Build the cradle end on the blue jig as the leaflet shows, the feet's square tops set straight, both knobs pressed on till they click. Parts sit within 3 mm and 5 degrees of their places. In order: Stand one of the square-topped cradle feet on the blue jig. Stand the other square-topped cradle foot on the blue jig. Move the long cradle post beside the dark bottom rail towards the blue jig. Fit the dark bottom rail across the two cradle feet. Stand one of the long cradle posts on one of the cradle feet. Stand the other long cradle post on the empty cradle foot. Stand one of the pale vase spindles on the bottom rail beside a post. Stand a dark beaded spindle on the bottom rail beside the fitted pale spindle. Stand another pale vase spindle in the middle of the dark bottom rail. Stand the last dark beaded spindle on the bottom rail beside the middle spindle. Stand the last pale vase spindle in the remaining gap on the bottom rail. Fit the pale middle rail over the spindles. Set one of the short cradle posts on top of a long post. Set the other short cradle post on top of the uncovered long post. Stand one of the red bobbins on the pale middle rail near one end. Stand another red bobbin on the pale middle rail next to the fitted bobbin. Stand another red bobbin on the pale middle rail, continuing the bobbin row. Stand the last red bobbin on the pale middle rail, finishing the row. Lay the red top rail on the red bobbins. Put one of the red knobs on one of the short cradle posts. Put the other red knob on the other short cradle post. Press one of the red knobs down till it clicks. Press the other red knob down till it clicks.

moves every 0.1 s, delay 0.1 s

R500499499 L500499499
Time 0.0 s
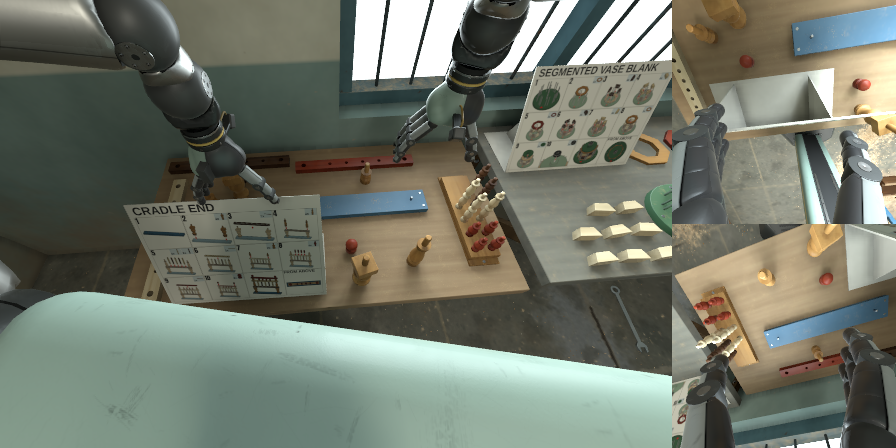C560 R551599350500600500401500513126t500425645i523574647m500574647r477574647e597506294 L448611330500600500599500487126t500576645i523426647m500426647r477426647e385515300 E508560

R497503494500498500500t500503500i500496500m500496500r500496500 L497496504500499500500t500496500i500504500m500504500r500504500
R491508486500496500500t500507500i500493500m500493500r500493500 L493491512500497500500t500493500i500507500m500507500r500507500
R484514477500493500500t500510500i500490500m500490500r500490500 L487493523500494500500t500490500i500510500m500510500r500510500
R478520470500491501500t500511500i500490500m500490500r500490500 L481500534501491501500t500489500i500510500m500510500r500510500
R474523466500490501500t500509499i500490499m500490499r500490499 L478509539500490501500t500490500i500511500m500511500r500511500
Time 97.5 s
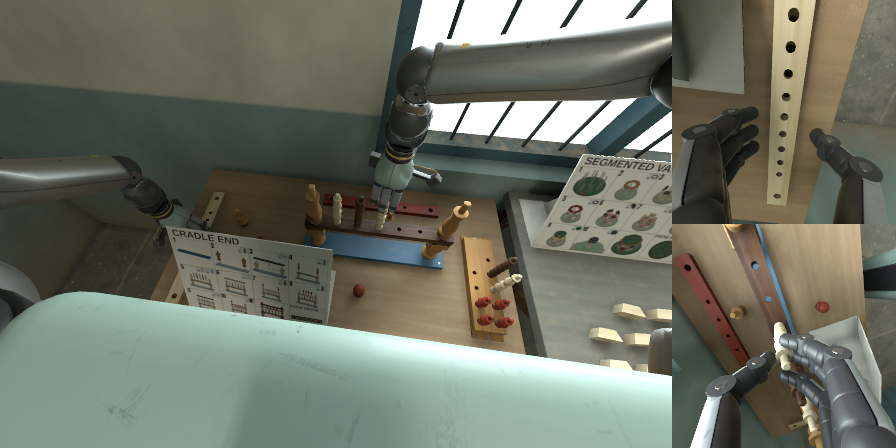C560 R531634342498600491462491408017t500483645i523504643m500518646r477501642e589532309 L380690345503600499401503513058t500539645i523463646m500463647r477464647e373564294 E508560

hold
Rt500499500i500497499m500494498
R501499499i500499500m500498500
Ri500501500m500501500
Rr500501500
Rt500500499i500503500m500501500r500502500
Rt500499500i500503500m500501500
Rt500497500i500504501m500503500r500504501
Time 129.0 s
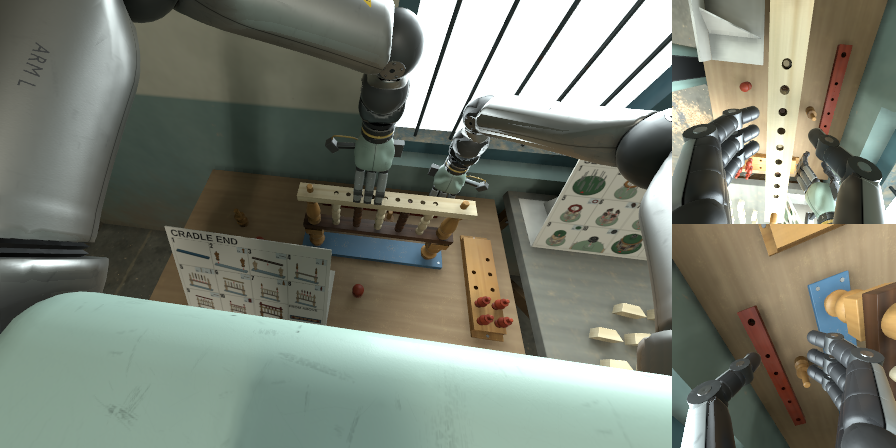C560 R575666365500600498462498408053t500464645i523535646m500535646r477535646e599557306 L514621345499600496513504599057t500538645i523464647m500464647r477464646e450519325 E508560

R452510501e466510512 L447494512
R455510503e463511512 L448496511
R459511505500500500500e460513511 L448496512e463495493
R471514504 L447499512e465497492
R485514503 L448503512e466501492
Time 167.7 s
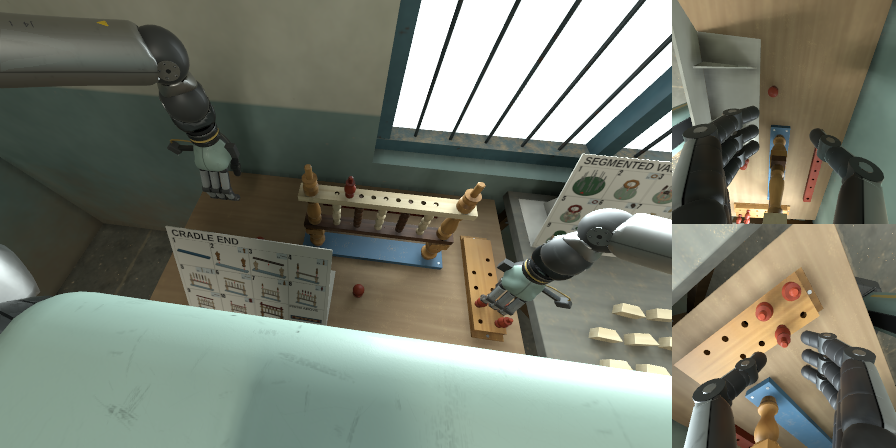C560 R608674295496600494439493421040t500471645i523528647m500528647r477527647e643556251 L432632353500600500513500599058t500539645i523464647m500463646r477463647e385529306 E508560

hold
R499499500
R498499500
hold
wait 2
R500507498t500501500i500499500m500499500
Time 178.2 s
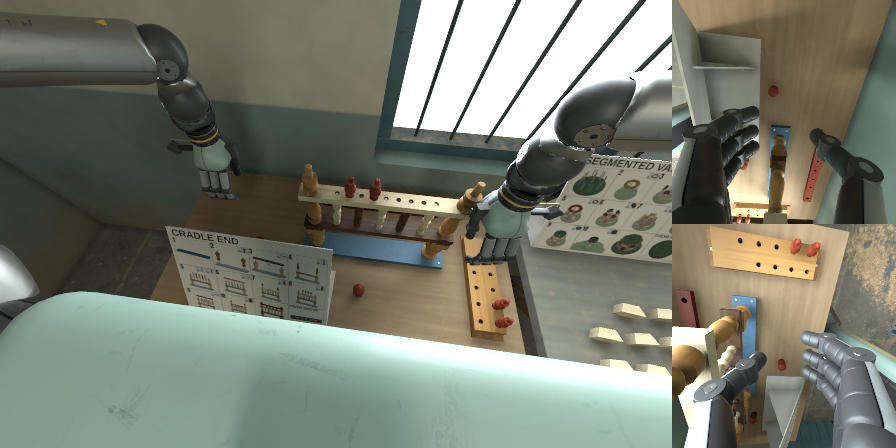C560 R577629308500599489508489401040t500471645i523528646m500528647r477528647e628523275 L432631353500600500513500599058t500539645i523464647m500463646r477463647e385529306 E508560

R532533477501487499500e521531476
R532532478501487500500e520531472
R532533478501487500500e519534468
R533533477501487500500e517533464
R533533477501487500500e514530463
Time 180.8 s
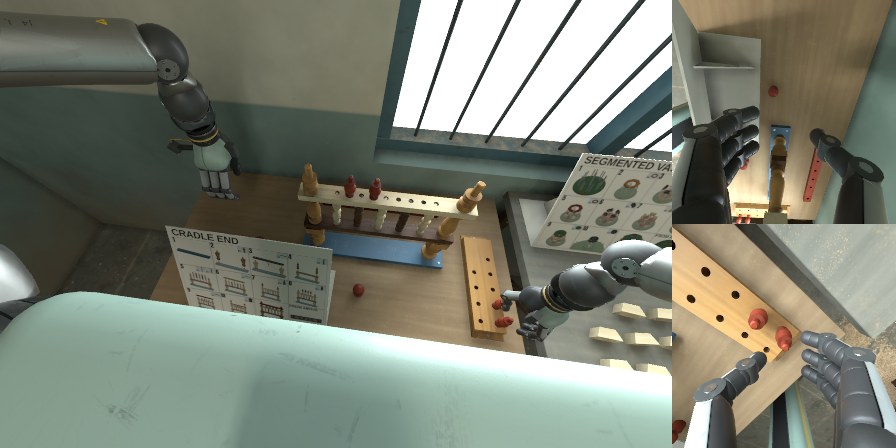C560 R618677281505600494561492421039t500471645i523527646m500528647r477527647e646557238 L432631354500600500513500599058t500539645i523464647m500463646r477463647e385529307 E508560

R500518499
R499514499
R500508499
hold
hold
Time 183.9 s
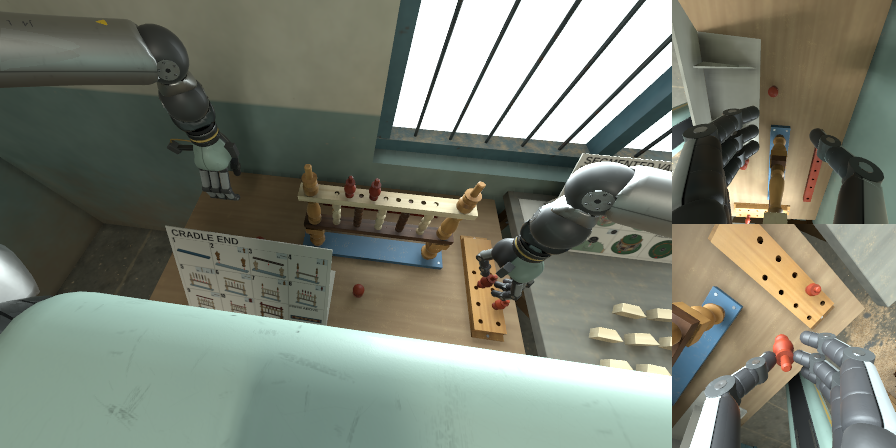C560 R592650300505600495561493421017t500483644i523527646m500518646r477527647e640550261 L432631354500600500513500599058t500539645i523464647m500463646r477463647e384529306 E508560

R466465524e475462539
R466464524e472464535
R467464524e469463531
R467465524e468465527
R467465524e470472523
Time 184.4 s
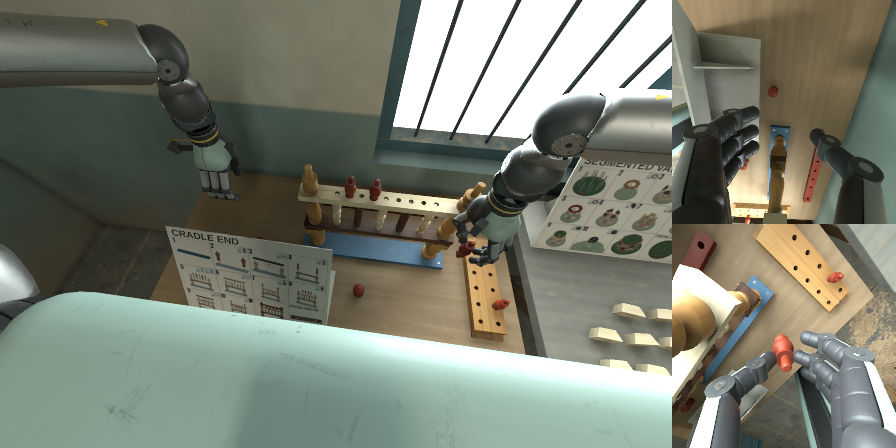C560 R574631314505600495560493421017t500483644i523527646m500518646r477527647e626530281 L432632353500600500513500599058t500539645i523464647m500463646r477463647e385529306 E508560

R467465524e467471520
R467465524e464469518
R467467524e464474517
R464471527e462480518
R462477528e456480518
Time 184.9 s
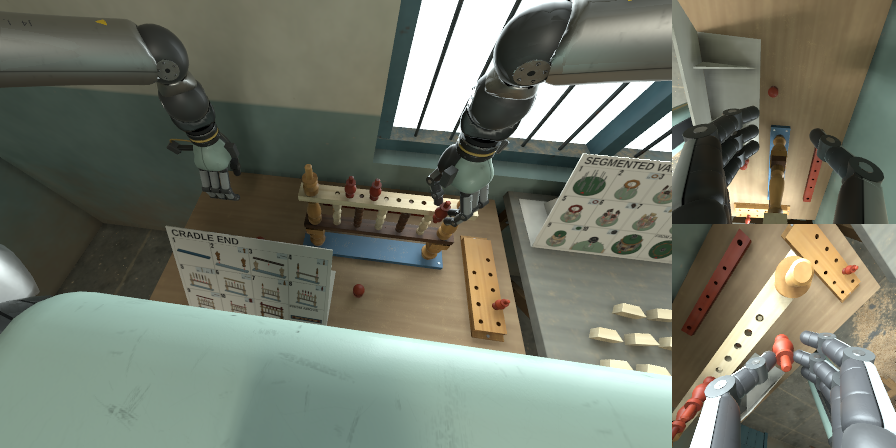C560 R556612327505600495560493421017t500483644i523527646m500518646r477527647e609513291 L432632353500600500513500599058t500539645i523464647m500463646r477463647e385529306 E508560

R463485527e457485517
R469493522e463495516
R480504514
R492512506
R499510501
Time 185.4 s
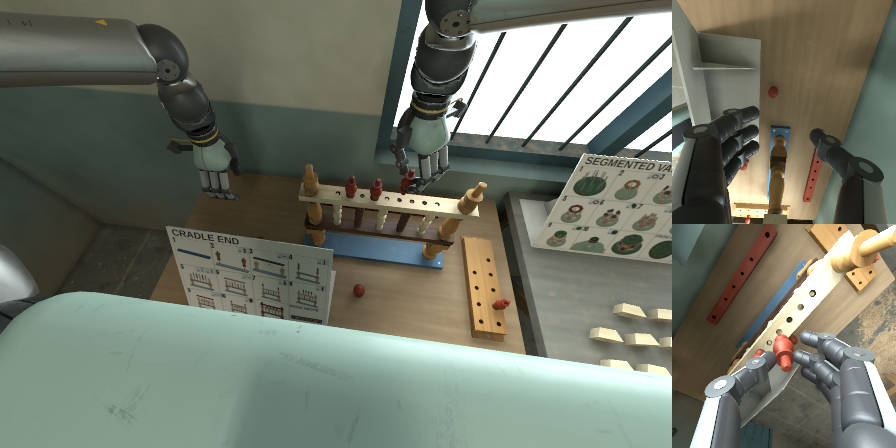C560 R539606340505600494560492421017t500483644i523527646m500518646r477527647e590507299 L432632353500600500513500599058t500539645i523464647m500463646r477463647e385529306 E508560

hold
hold
hold
hold
hold
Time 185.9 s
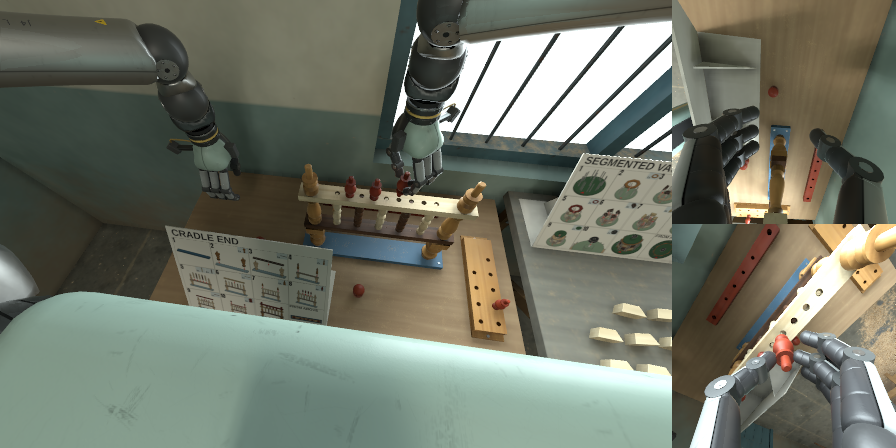C560 R538609341505600495560493421017t500483644i523527646m500518646r477527647e588509300 L432631353500600500513500599058t500539645i523464647m500463646r477463647e385529306 E508560

R503500498
hold
hold
hold
hold
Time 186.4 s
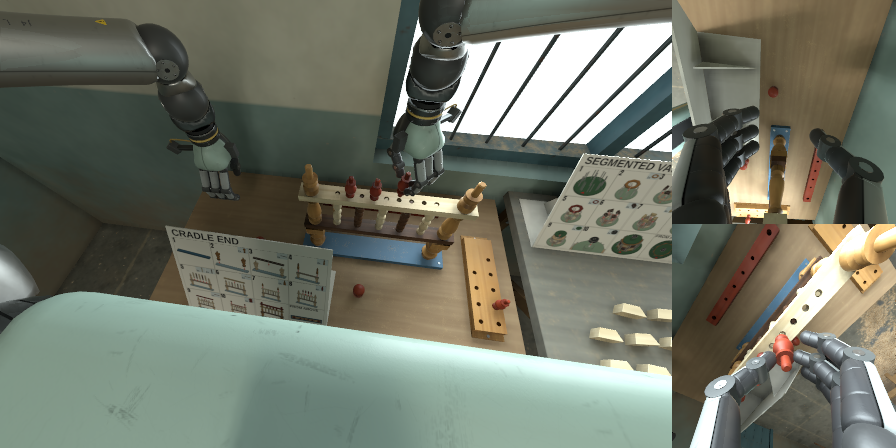C560 R538609341505600495560493421017t500483644i523527646m500518646r477527647e589509300 L432631353500600500513500599058t500539645i523464647m500463646r477463647e385529306 E508560

R501504498499500500500
R501509498498500499500
R501510498498500499500
R501510499
R501511499
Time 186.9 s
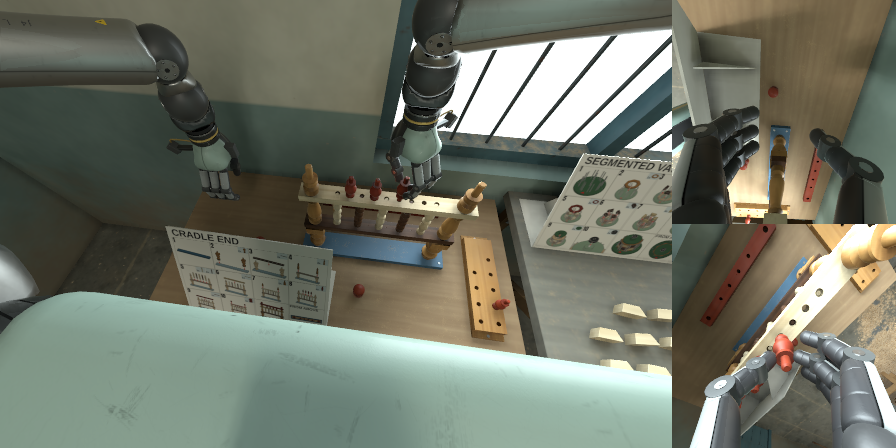C560 R538613341506600492560490421017t500483644i523527646m500518646r477527647e588511302 L432631353500600500513500599058t500539645i523464647m500463646r477463647e385529306 E508560

R501511498
R501507498
hold
hold
Rt500499500m500494498
R501499499t500499500m500498499
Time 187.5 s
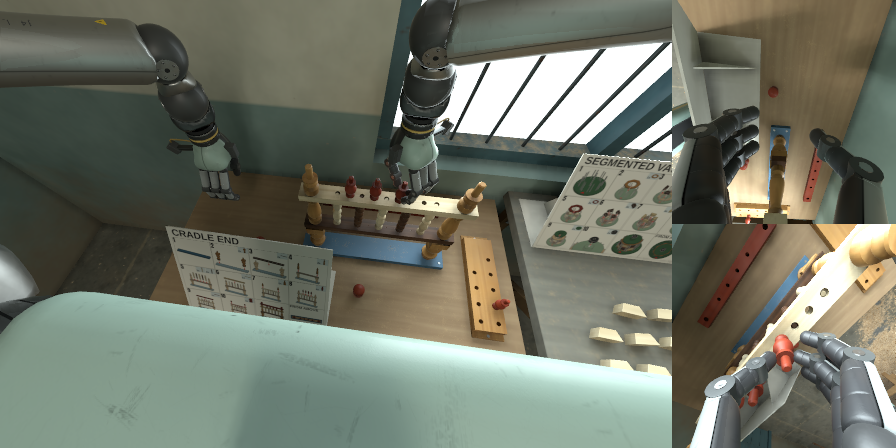C560 R538616341506600492560490421017t500483644i523527646m500518646r477527647e588514303 L432631353500600500513500599058t500539645i523464647m500463646r477463647e385529306 E508560

Rm500501500
Ri500501500r500501500
Ri500502500m500501500r500502500
Rt500499500m500501500
Rt500497500i500504500m500503500r500504500
R501497498t500491500i500506500m500509500r500506500
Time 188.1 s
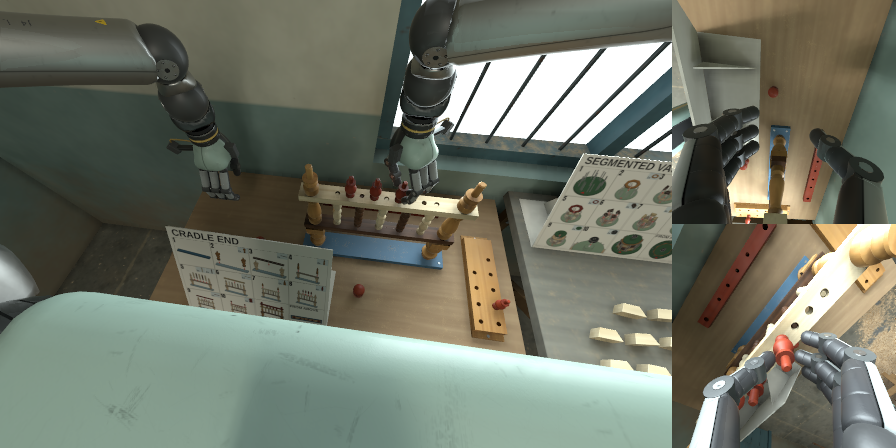C560 R538616341506600492560490421021t500481644i523528647m500520646r477528647e587514303 L432631353500600500513500599058t500539645i523464647m500463646r477463647e385529306 E508560

R501488498t500490500i500504500m500508500r500504500
R503478497i500502500r500502500
R512473492i500499500r500499500
R524475485i500498500r500498500
R536488479i500497500r500497500e531491479
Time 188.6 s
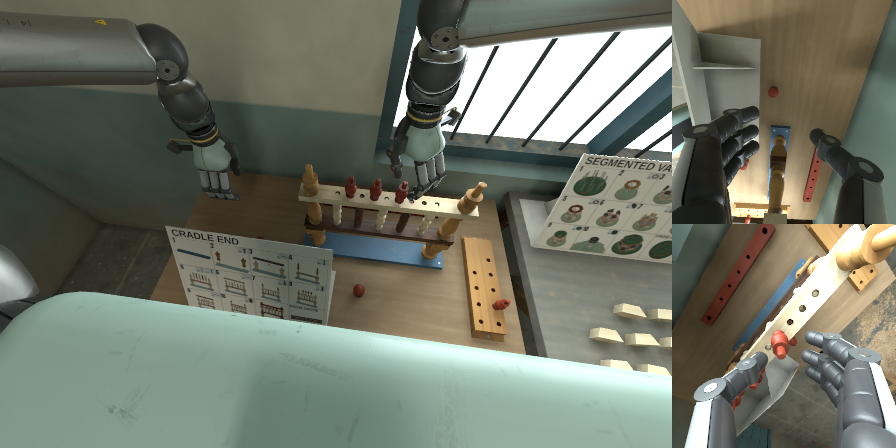C560 R540609339506600492560491421038t500472645i523532647m500528646r477532647e590509300 L432631353500600500513500599058t500539645i523464647m500463646r477463647e385529306 E508560

R542502475i500497500r500497500e536499479
R545512474i500497500r500497500e538506479
R544516474500500500500e537510478
R543517474e536511476
R542517474e534512475
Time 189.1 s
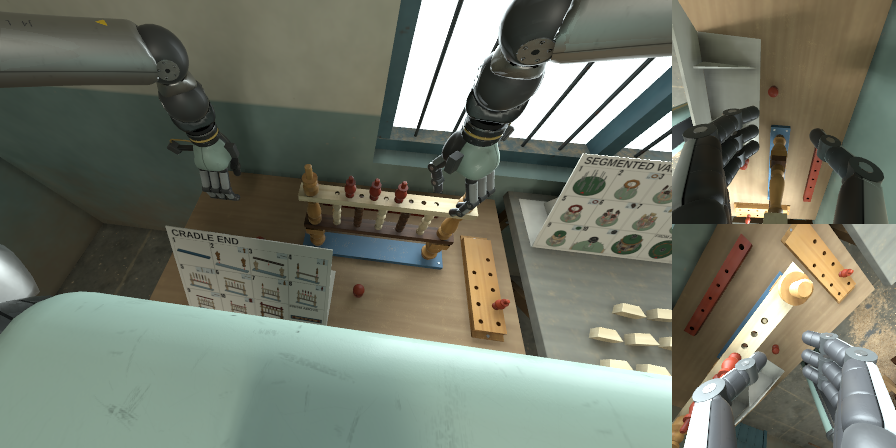C560 R561610327505600493560491421040t500471645i523529647m500528646r477529647e609509288 L432631353500600500513500599058t500539645i523464647m500463646r477463647e385529306 E508560

R541518475500500500500e532514475
R540521475e530517475
R538528477501500500500e527520477
R533534480e522523482
R530537482e522533484
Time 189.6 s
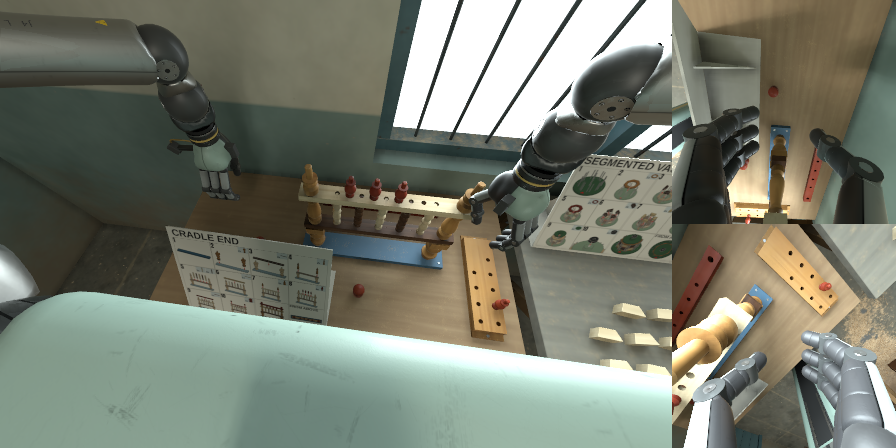C560 R583622315505600493560492421040t500471645i523528647m500528646r477528647e627518273 L432632353500600500513500599058t500539645i523464647m500463646r477463647e385529306 E508560

R529538483e522537483
R529538482e520538480
R529538482e518539478
R529539482e516537476
R530539482501500500500e513533474
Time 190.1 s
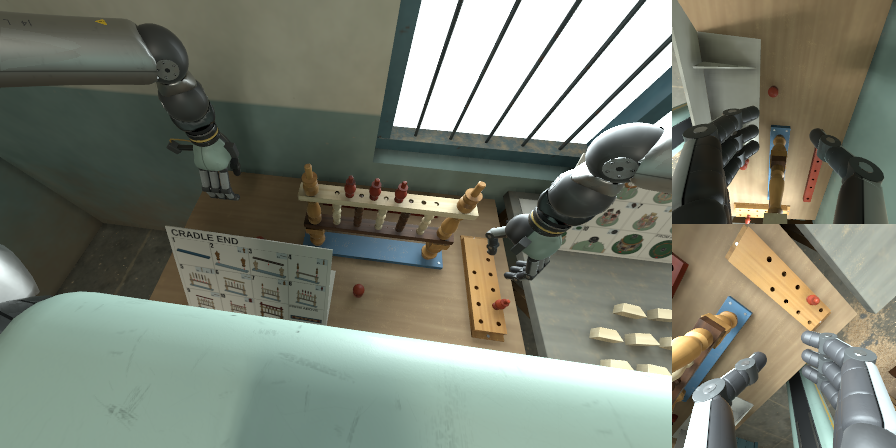C560 R599643305505600493561492421040t500471645i523528647m500528646r477528647e639537262 L432631353500600500513500599058t500539645i523464647m500463646r477463647e385529306 E508560

R529538482e510529475
R528537483e507525477 Le502501502
R526537484e505521480
R524535485e503515486
R516528490e501514492
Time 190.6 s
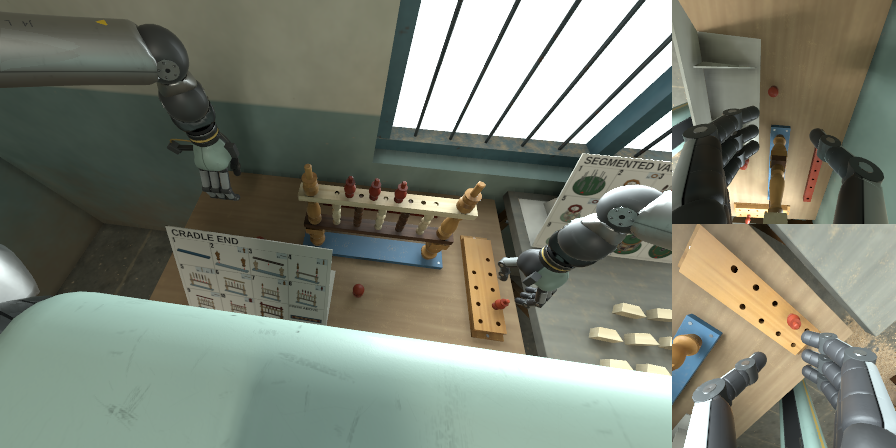C560 R615664296504600493561492421040t500471645i523528647m500528646r477528647e644552249 L432631354500600500513500599058t500539645i523464647m500463646r477463647e384529306 E508560

R508521494e499510501
R502512497
hold
hold
hold
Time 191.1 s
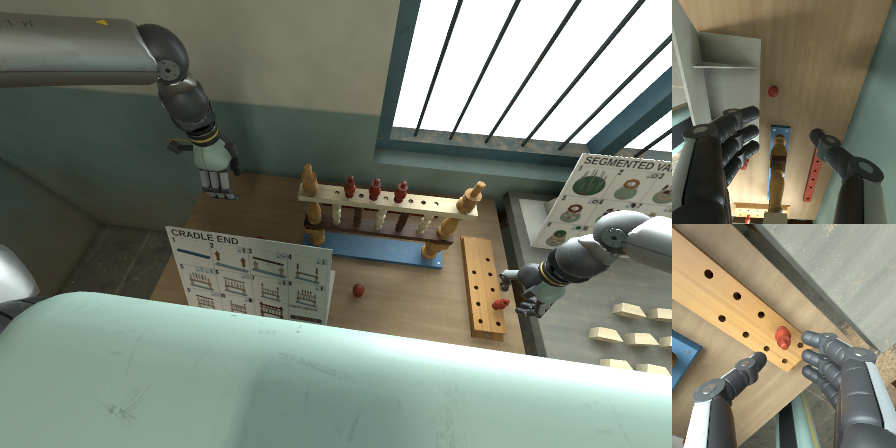C560 R620674294504600493561492421040t500471645i523528647m500528646r477528647e644556247 L432631354500600500513500599058t500539645i523464647m500463646r477463647e384529306 E508560

hold
hold
R499499500
R498499500
hold
hold
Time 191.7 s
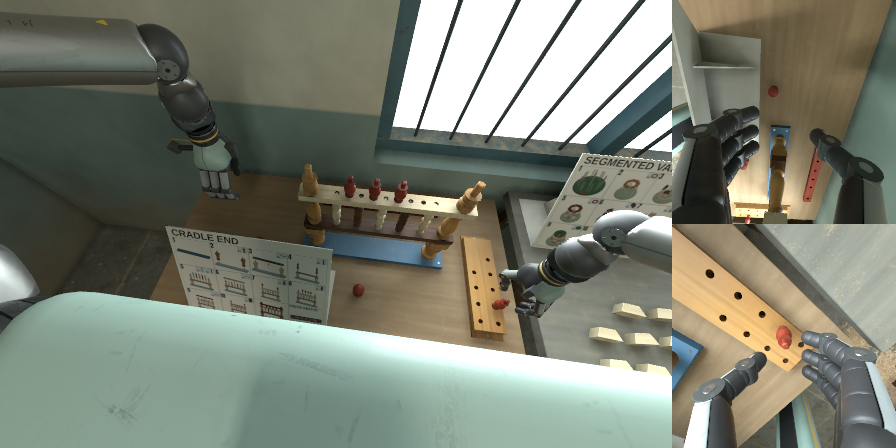C560 R619674294504600494561492421040t500471645i523528647m500528646r477528647e644556247 L432631354500600500513500599058t500539645i523464647m500463646r477463647e384529306 E508560

hold
R500507498t500501500r500499500
R500515497t500505499i500497499m500498500r500497499
R500520497t500501500i500499500m500500501r500499500
R500520498t500505499i500497500m500497500r500497500
R500519498t500498500i500500501m500499500r500500501
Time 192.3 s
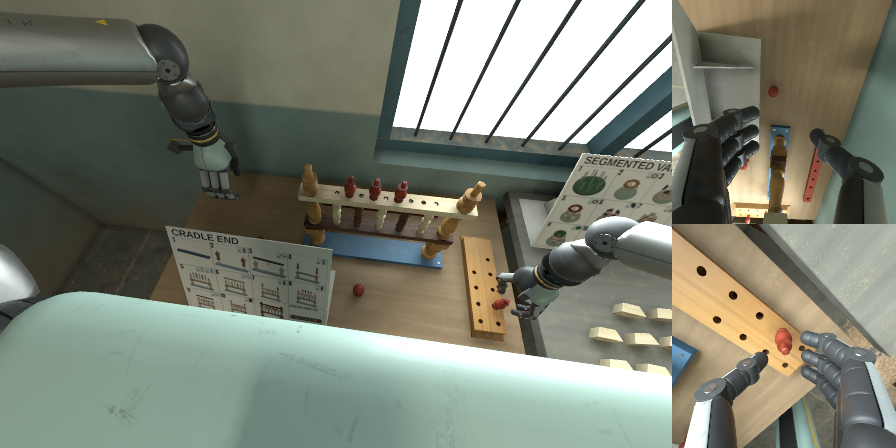C560 R619680293504600494561492421037t500473644i523527646m500527646r477527646e643558249 L432631354500600500513500599058t500539645i523464647m500463646r477463647e385529306 E508560

R499515498t500498501
R499508499i500501500r500501500
R499502499501500500500m500501500
hold
hold
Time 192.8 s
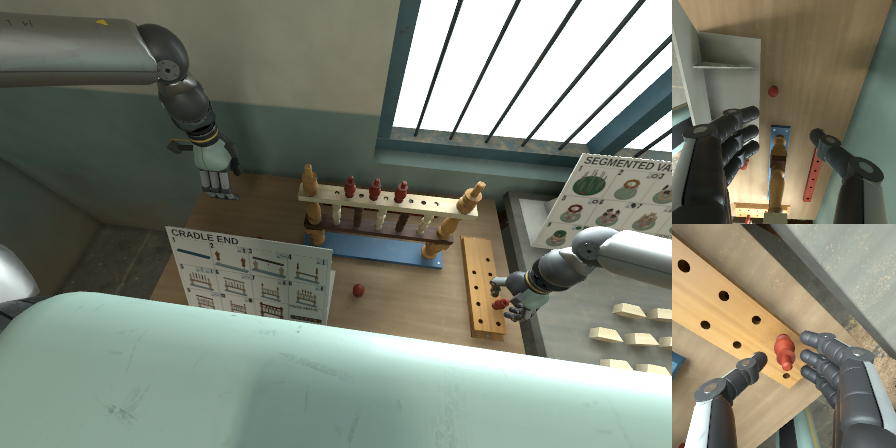C560 R619686293505600494561492421037t500471645i523527647m500526646r477527647e642561252 L432631353500600500513500599058t500539645i523464647m500463646r477463647e384529306 E508560

R500499499t500509500m500496501
Rm500493499
Rt500509500m500493499
Rt500506500m500492499
Rm500493499
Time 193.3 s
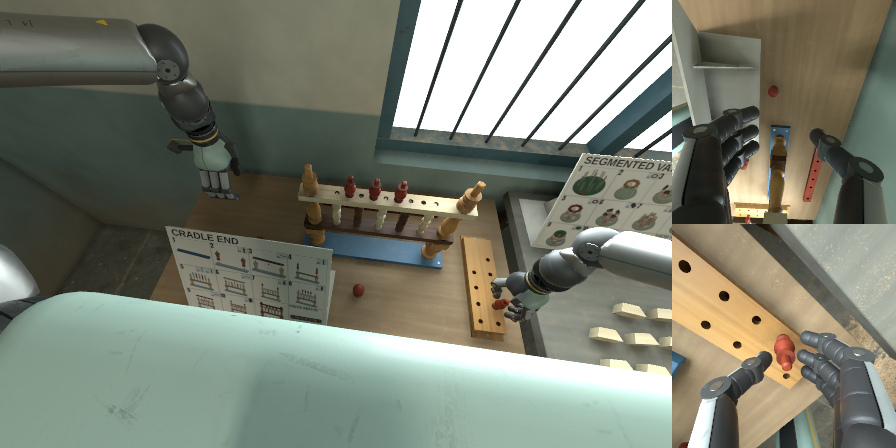C560 R620686293504600494561493421026t500478645i523527647m500522646r477527647e643561252 L432631354500600500513500599058t500539645i523464647m500463646r477463647e384529306 E508560

Rm500494499
Rt500502500m500493499
Rt500503499m500493498
Rt500505499
Rt500507498
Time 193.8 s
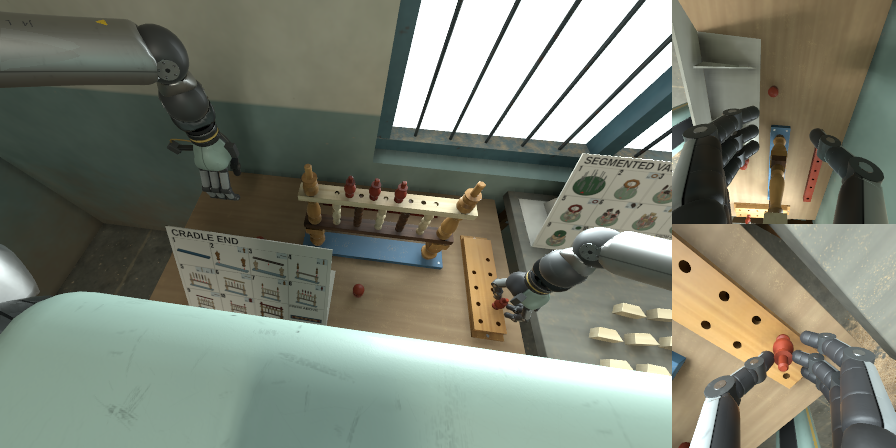C560 R620686293504600494561493421018t500480646i523527647m500516646r477527647e643561252 L432631354500600500513500599058t500539645i523464647m500463646r477463647e384529306 E508560

Rt500508497
Rt500509497
R500497499
R499486499
R497474501
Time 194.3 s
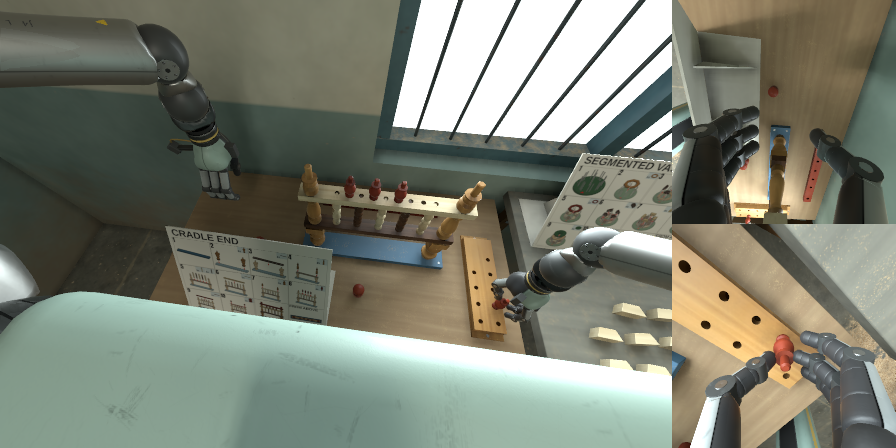C560 R620686293504600494561493421017t500483645i523527647m500518646r477527647e643561251 L432631354500600500513500599058t500539645i523464647m500463646r477463647e384529306 E508560

R489466505
R479460511
R470460514
R464462515e495488523
R461464513500500500500
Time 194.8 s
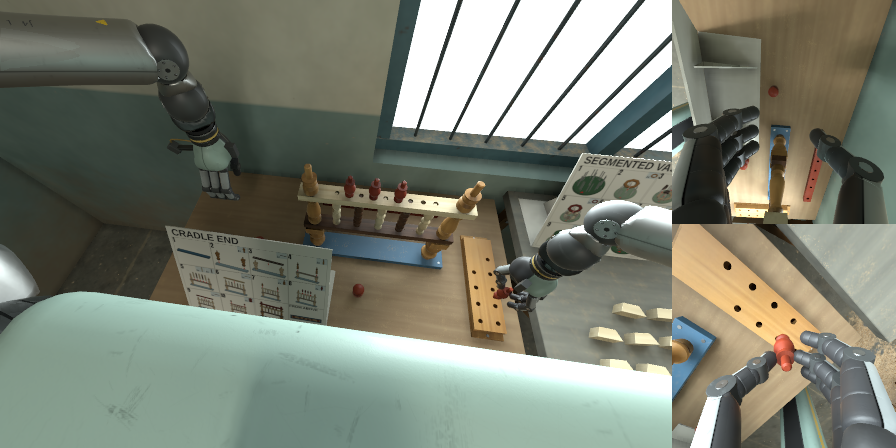C560 R611668297504600495561493421017t500483645i523527647m500518646r477527647e643556251 L432631354500600500513500599058t500539645i523464647m500463646r477463647e384529307 E508560

R460464512
R460465510
R460464510e487482533 Le501501501
R460464509e484473535
R461464510e479467536
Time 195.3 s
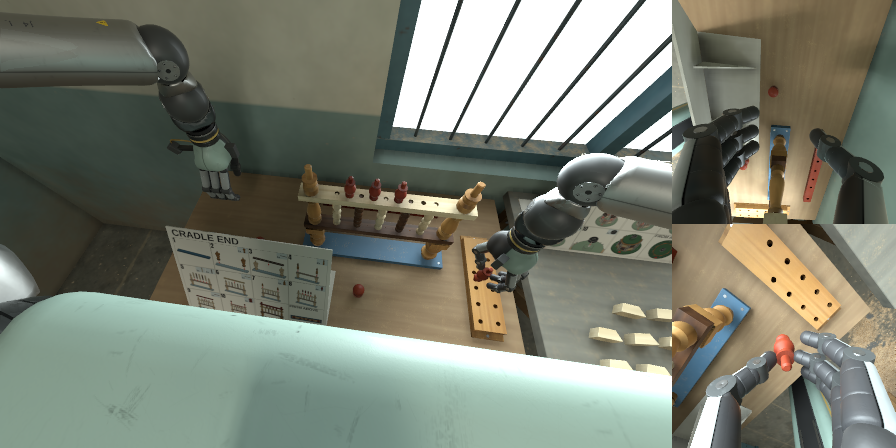C560 R590649304505600495561494421017t500483645i523527647m500518646r477527647e639549265 L432632353500600500513500599058t500539645i523464647m500463646r477463647e384529306 E508560

R461464512500500501500e477463533
R462464515e473462531
R464464518e469460529
R466464520500500500500e468465526
R469464524e470471521
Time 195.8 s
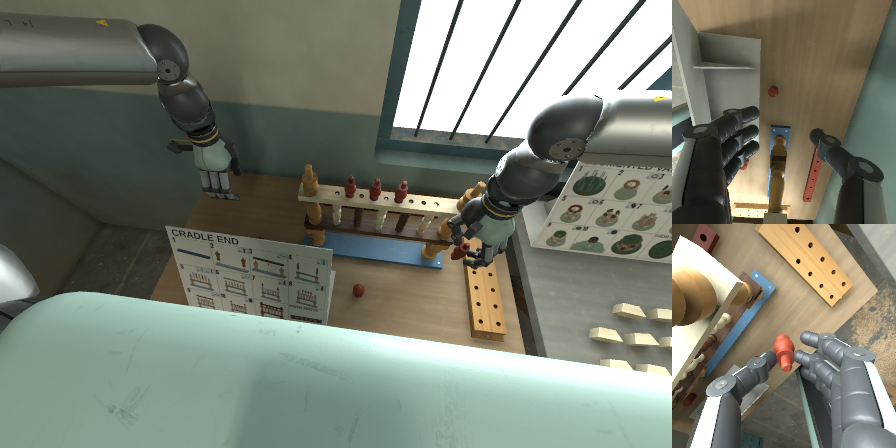C560 R570630312504600496561494421017t500483645i523527647m500518646r477527647e625529282 L432632353500600500513500599058t500539645i523464647m500463646r477463647e385529306 E508560

R472465528e469470517
R477465532e469470513
R482466534e473477511
R486471535501500501500e476485511
R490480532e476486510
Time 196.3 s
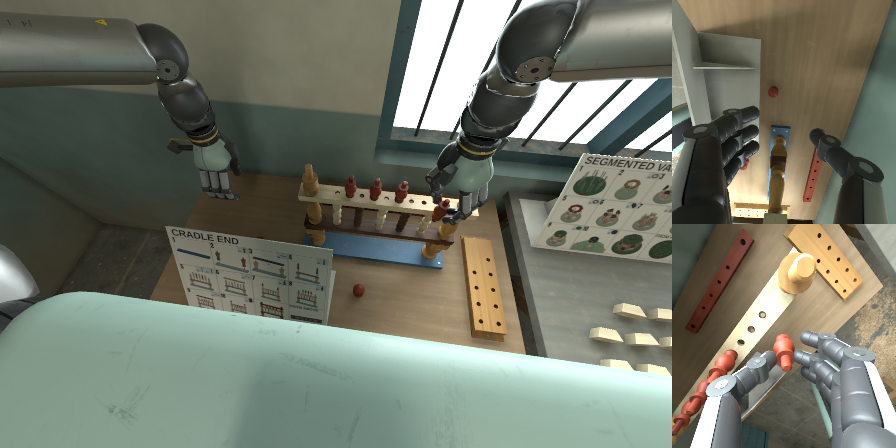C560 R556611328504600496560494421017t500483645i523527647m500518646r477527647e609513290 L432631353500600500513500599058t500539645i523464647m500463646r477463647e385529306 E508560

R495496523e479489508
R498509512
R500509504
hold
hold
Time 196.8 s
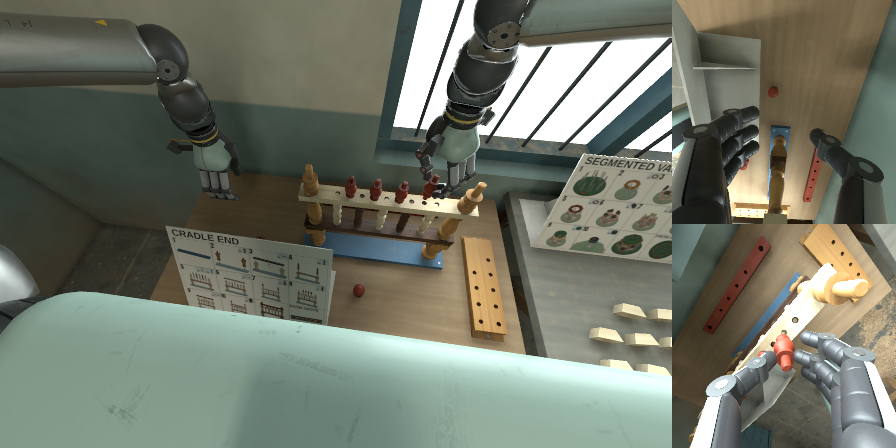C560 R553609339504600496560495421017t500483645i523527647m500518646r477527647e601509294 L432632353500600500513500599058t500539645i523464647m500463646r477463647e385529306 E508560

hold
hold
hold
R501500498
R502500498
hold
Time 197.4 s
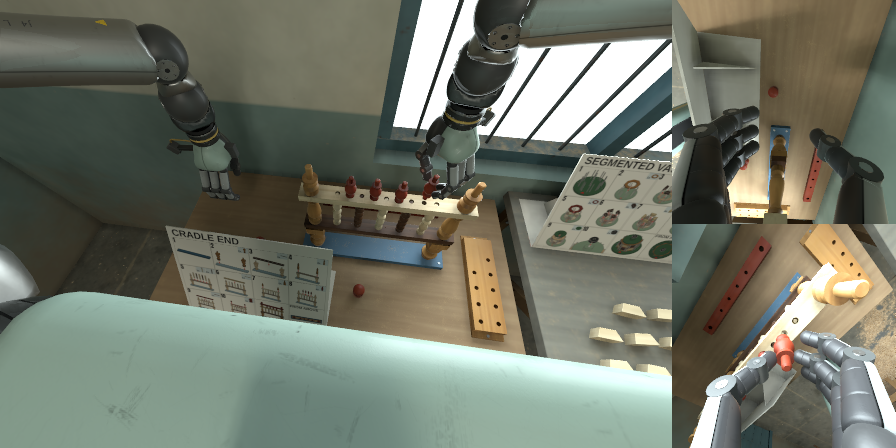C560 R553609339503600497560495420017t500483645i523527647m500518646r477527647e601510294 L432632353500600500513500599058t500539645i523464647m500463646r477463647e385529306 E508560

hold
hold
R501503498499500500500
R501507498498500499500
R501509499498500499500
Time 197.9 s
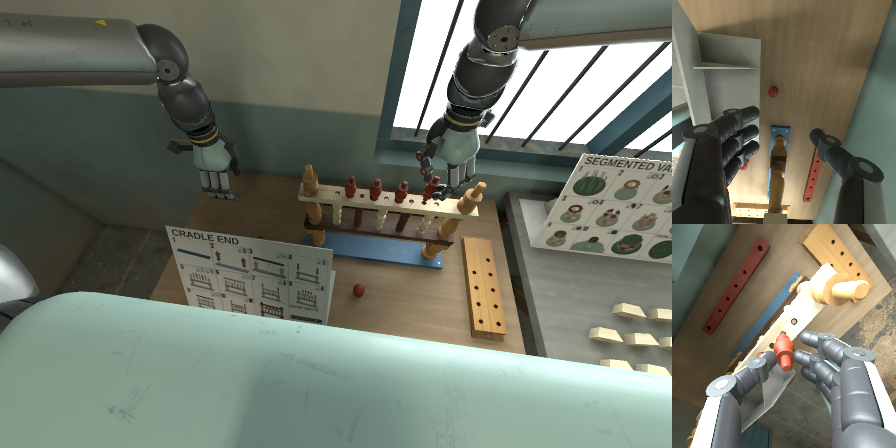C560 R553610339504600496560494421017t500483645i523527647m500518646r477527647e601510294 L432631353500600500513500599058t500539645i523464647m500463646r477463647e385529306 E508560

R501510499
R501511499
R501512498
R501508498
hold
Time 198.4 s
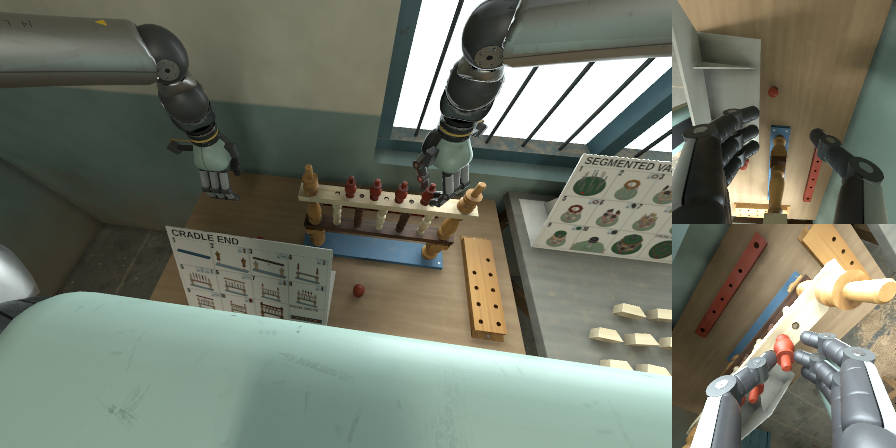C560 R553616339504600494560493421017t500483645i523527647m500518646r477527647e600513297 L432632353500600500513500599058t500539645i523464647m500463646r477463647e385529306 E508560

hold
Rt500499500m500494498
R500498499m500498499
Rm500501500
Ri500501500r500501500
R501499498i500502500m500501500r500502500
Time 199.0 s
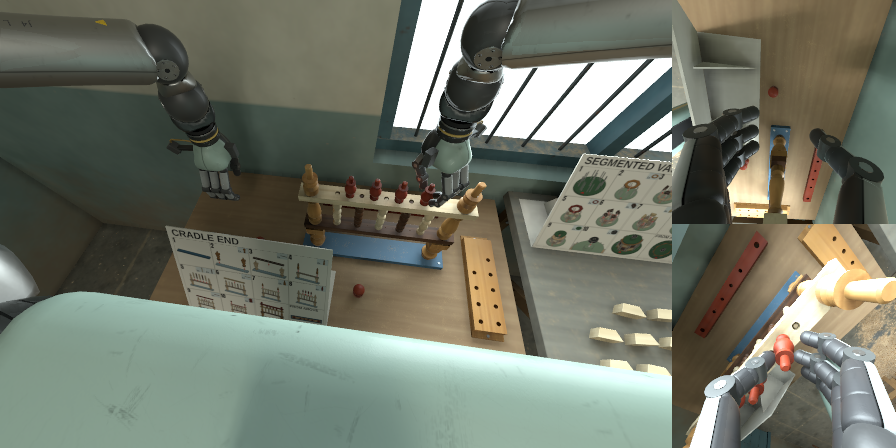C560 R553616339504600494560493421020t500481645i523527647m500519646r477527647e600513297 L432632353500600500513500599058t500539645i523464647m500463646r477463647e385529306 E508560

Rt500499500m500501500
Rt500497500i500504500m500503500r500504500
R501497499t500491500i500507500m500508500r500507500
R501488499t500490500i500505500r500505500
R501477501i500502500r500502500
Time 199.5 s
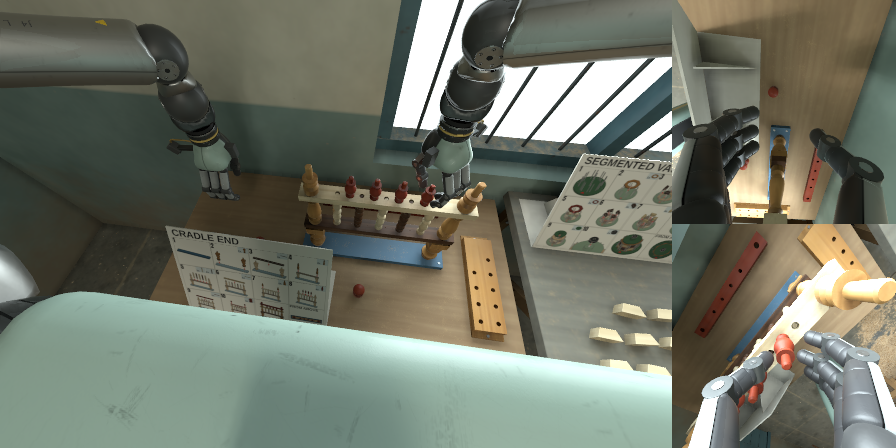C560 R553615339504600494560493421029t500477645i523532647m500524646r477532647e600513297 L432632353500600500513500599058t500539645i523464647m500463646r477463647e385529306 E508560

R502470510502500502500t500495500r500499500
R503469519504500502500i500498500r500498500
R504475522504500502500i500497500r500497500
R504484520503499502500i500497500r500497500
R503493511i500497500r500497500e496497500
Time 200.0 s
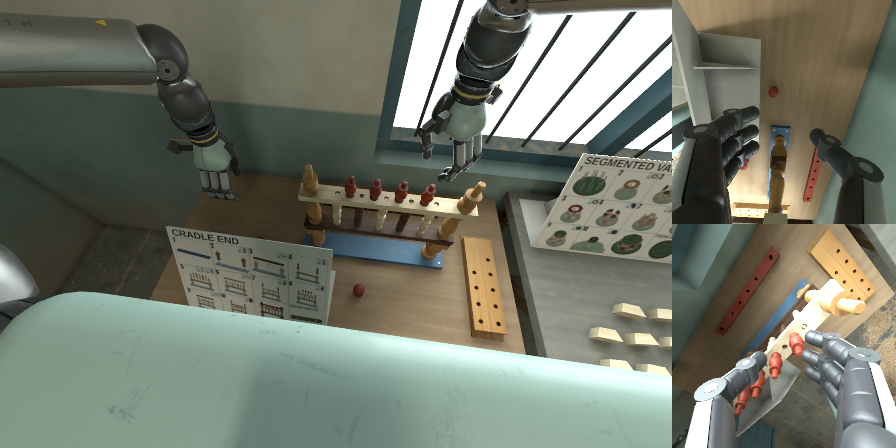C560 R554601347501600499561498420039t500471645i523532647m500528646r477531647e600508293 L432631353500600500513500599058t500539645i523464647m500463646r477463647e385529306 E508560

Ri500497500r500497500e497498500
hold
R500499498
B500501500
B504508500
